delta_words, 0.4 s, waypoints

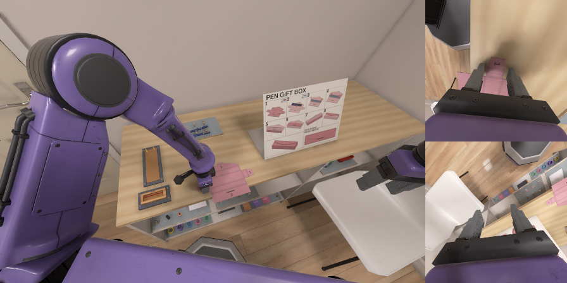R 423 381 154, 0 100 0, -99 0 14, 62. L -37 619 258, 0 100 0, -29 0 96, 50. Base. Head 8 52. Camera 1413, 0 79 62, 100 0 0

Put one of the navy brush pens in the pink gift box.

R left 46 down 38 away 33 ccw 15 L left 4 up 53 away 23 ccw 22 B500500500
